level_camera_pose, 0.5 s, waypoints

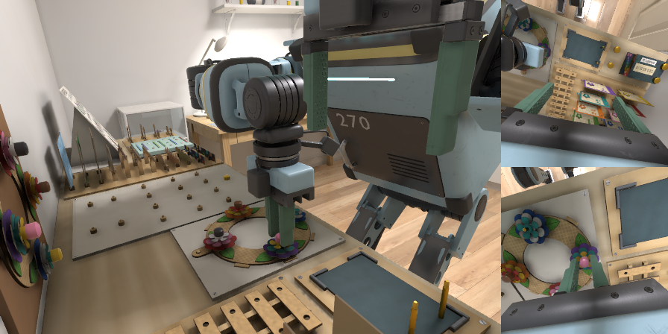R 30 261 421, 0 100 0, 49 0 -87, 23. L 98 58 258, 0 100 0, 55 0 -84, 110. Base. Camera 298, -2 33 94, 100 7 0
R508565355500600500549500413023 L524515314500600500555500416110 B500500500

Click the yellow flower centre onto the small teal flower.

R507561356500600500549500413027
